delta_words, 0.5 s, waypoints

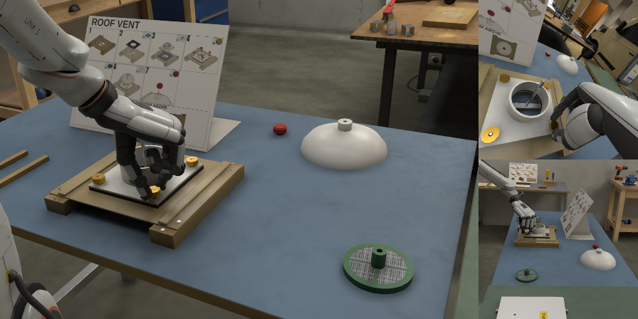R -173 455 765, -2 100 -2, 88 3 47, 4, tips 12 48 177, 32 82 178, 10 63 99, -14 59 88, -31 57 79. Base. Camera 526, -2 47 88, 100 4 0

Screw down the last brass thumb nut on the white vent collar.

R right 0 close 4t510498500i490503500m500500500r500500500l500500500 B500500500
